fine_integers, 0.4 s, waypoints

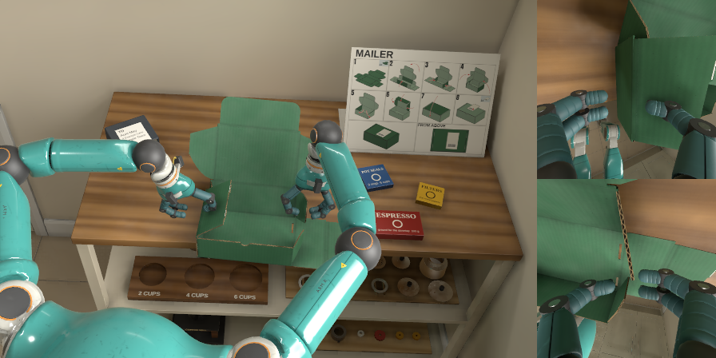R 605 -232 67, -27 9 -96, 33 -93 -18, 28, tips 0 -23 129, 12 22 131, -12 22 131. L 529 26 87, 18 -35 -92, 8 -92 37, 46, tips 0 32 130, 12 -31 131, -12 -31 130. Base. Camera -344 -314 1234, 66 12 -74, 23 -97 4
60505,-23157,6729,-29336,-5301,3819,2834,0,-2311,12909,1151,2242,13082,-1152,2224,13067,52903,2617,8699,27524,1587,2357,4603,0,3231,13023,1151,-3085,13093,-1151,-3078,13039,0,0,0

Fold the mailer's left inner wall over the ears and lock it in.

62733,-22044,5636,-29098,-5909,4360,2976,0,-2400,12910,1152,2267,13074,-1151,2227,13058,52926,2617,8580,27563,1590,2349,4546,0,3156,13046,1152,-3128,13018,-1152,-3156,13111,-5,-10,-1
